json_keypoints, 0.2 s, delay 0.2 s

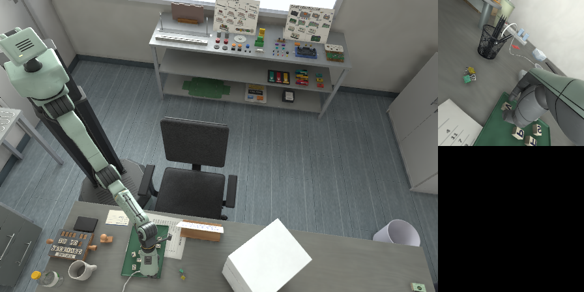R 851 21 33, 0 0 -100, 82 -58 0, 13, tips 19 34 149, 20 79 150, 8 52 90, -13 49 80. Base. Camera 1165 103 1500, -43 35 -84, 57 82 5
{"arm": {"points": [851.1, 21.8, 153.3, 837.5, 31.0, 33.2, 864.7, 11.9, 33.3], "thumb": [19.4, 33.5, 148.6], "index": [20.3, 79.3, 149.8], "middle": [8.3, 52.5, 89.6], "ring": [-13.3, 48.7, 79.8]}, "base": [0.0, 0.0, 0.000]}

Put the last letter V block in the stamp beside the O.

{"arm": {"points": [850.4, 21.8, 150.1, 839.3, 29.4, 30.0, 862.0, 13.5, 30.1], "thumb": [19.4, 37.5, 148.6], "index": [20.3, 75.3, 149.8], "middle": [8.3, 52.4, 89.7], "ring": [-13.2, 48.7, 79.9]}}
